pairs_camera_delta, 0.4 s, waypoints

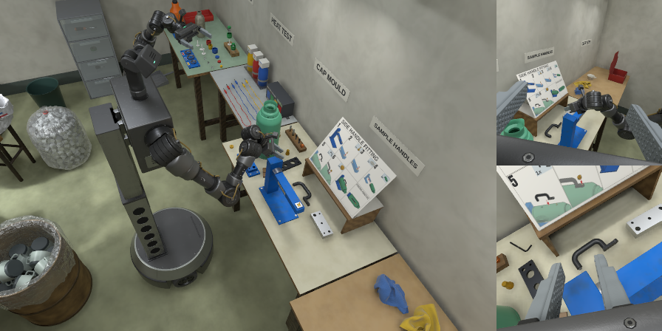R 164 -58 1628, 72 43 54, 2 76 -65, 34. L -228 -592 1549, 74 57 -36, -67 60 -43, 110. Base. Camera 1505, 3 -65 -76

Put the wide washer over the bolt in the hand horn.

R: position x=-51 y=-41 z=+79 rotation rx=-0.3 ry=-9.8 rz=-6.4 | L: position x=+0 y=+0 z=+0 | base forward=+0 left=+0 turn_left=+0.0
